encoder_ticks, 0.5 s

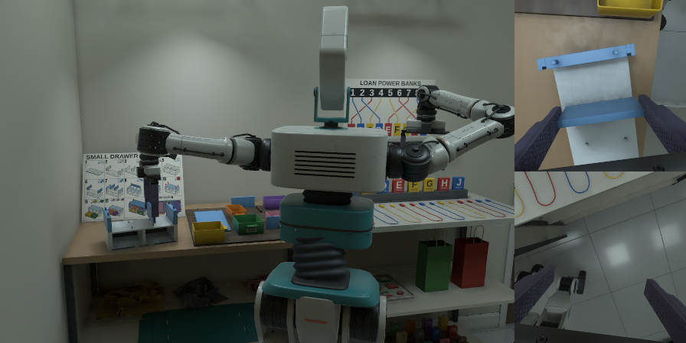R joints 128 57 -105 101 -66 103 -136, 420 -300 1138, 0 0 -100, 0 -100 0, 128. L joints 75 134 -82 106 -81 85 -78, 111 633 978, 0 -1 -100, -77 -64 0, 108. Torso joints 384. Base. Camera -1282 -139 1416, 95 26 -19, 26 -96 1
3510,2692,853,3196,1295,3222,504,128,2905,3573,1113,3253,1130,3012,1159,108,384,0,0,2048

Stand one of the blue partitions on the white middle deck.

3510,2692,853,3196,1295,3222,504,128,2906,3568,1081,3259,1114,2980,1165,98,384,0,0,2048
